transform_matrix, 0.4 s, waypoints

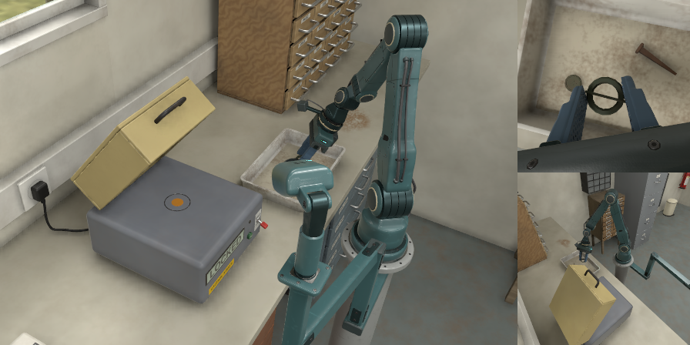R 287 -167 93, 40 18 -90, 42 -91 1, 38. Camera -130 997 999, 33 -71 -62, -88 -47 6
matrix: 0.814 0.423 0.398 0.287 0.383 -0.906 0.181 -0.167 0.437 0.005 -0.900 0.093; gripper: 0.038

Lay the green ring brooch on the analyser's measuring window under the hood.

matrix: 0.861 0.281 0.423 0.335 0.253 -0.960 0.122 -0.043 0.441 0.002 -0.898 0.148; gripper: 0.032
